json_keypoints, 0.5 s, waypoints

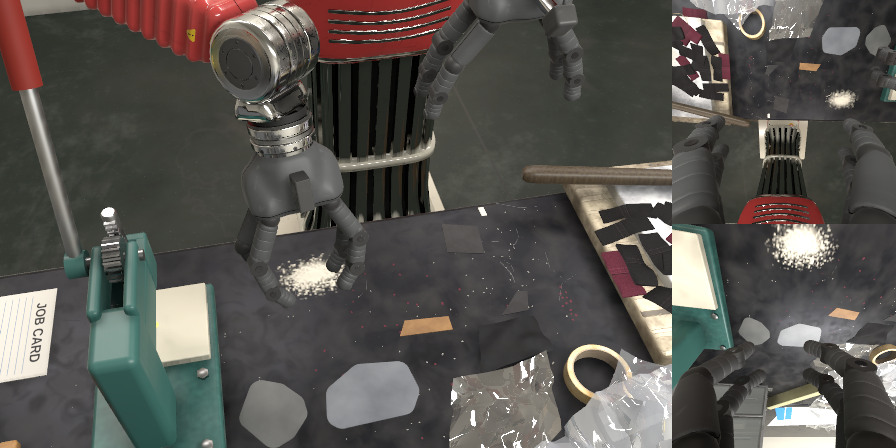R 649 -216 147, 34 7 -94, -16 99 1, 54, tips 18 -40 147, 18 30 147, -18 30 147, -18 -30 147. L 543 1 276, 0 0 -100, 0 -100 0, 126, tips 18 74 147, 18 -74 147, -18 -74 147, -18 74 147. Camera 1047 -257 682, -65 11 -75, 18 98 -1
{"right": {"points": [608.8, -224.8, 259.2, 655.4, -252.8, 146.1, 643.5, -180.0, 147.1], "thumb": [18.4, -39.7, 147.0], "index": [18.4, 30.1, 147.1], "middle": [-18.4, 30.1, 147.1], "ring": [-18.4, -30.1, 147.1]}, "left": {"points": [543.4, 1.1, 396.2, 543.3, -71.9, 276.2, 543.4, 74.2, 276.2], "thumb": [18.4, 74.0, 146.6], "index": [18.4, -74.0, 146.6], "middle": [-18.4, -74.0, 146.6], "ring": [-18.4, 74.1, 146.5]}}

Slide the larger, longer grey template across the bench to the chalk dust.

{"right": {"points": [688.1, -182.3, 163.8, 755.3, -186.7, 62.2, 744.6, -145.9, 62.1], "thumb": [18.4, -19.0, 146.4], "index": [18.4, 17.8, 146.2], "middle": [-18.4, 17.8, 146.2], "ring": [-18.4, -17.8, 146.2]}, "left": {"points": [543.5, 1.0, 396.2, 543.4, -72.1, 276.2, 543.5, 74.0, 276.2]}}
